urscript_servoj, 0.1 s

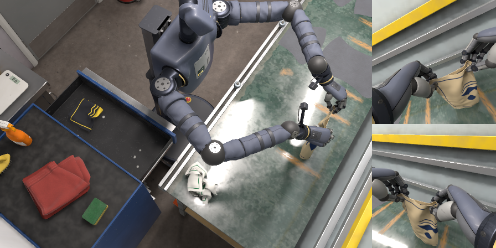R joints 95 27 -98 81 62 -30 79, 705 7 293, 17 59 -79, 97 5 24, 0, tips 16 45 121, 22 59 125, 4 58 124, -13 54 122, -28 57 109. L joints 90 37 -84 89 53 -57 68, 700 115 293, 24 -25 -94, -97 -4 -24, 0, tips 15 -46 121, 22 -57 125, 4 -56 124, -12 -53 122, -27 -55 109. Torso joints 711. Base. Camera 485 -710 1581, -21 32 -92, 86 52 -2
servoj([1.6659, 0.4794, -1.7142, 1.4140, 1.0879, -0.5160, 1.3792]) # right
rq_move(255) # right
set_thumb([0.016, 0.045, 0.121]) # right
set_index([0.022, 0.059, 0.125]) # right
set_middle([0.004, 0.058, 0.124]) # right
set_ring([-0.013, 0.054, 0.122]) # right
set_little([-0.028, 0.057, 0.109]) # right
servoj([1.5673, 0.6404, -1.4601, 1.5523, 0.9163, -0.9882, 1.1790]) # left
rq_move(255) # left
set_thumb([0.015, -0.046, 0.121]) # left
set_index([0.022, -0.057, 0.125]) # left
set_middle([0.004, -0.056, 0.124]) # left
set_ring([-0.012, -0.053, 0.122]) # left
set_little([-0.027, -0.055, 0.109]) # left
set_torso([0.711])
set_base([0.000, 0.000, 0.0000])

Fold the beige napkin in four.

servoj([1.6103, 0.5252, -1.6869, 1.5173, 0.9170, -0.5398, 1.5042]) # right
set_thumb([0.017, 0.056, 0.117]) # right
set_index([0.021, 0.048, 0.121]) # right
set_middle([0.004, 0.055, 0.123]) # right
servoj([1.5255, 0.6815, -1.4650, 1.6558, 0.8280, -0.9999, 1.2644]) # left
set_thumb([0.017, -0.056, 0.116]) # left
set_index([0.021, -0.047, 0.121]) # left
set_middle([0.004, -0.053, 0.123]) # left
set_little([-0.028, -0.055, 0.109]) # left
set_base([0.000, 0.000, 0.0001])
